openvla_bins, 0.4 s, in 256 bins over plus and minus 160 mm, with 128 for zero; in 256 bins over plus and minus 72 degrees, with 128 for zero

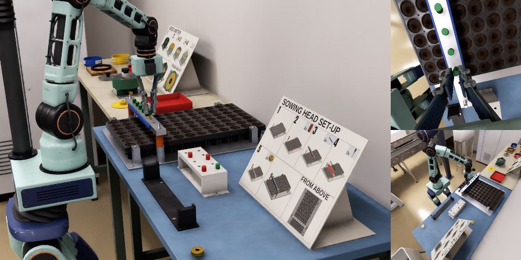R -158 -78 2045, 3 94 33, 93 -15 33, 13. Base. Camera 1656, -4 -94 -34

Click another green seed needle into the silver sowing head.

129 144 134 128 128 128 0 128 128 128
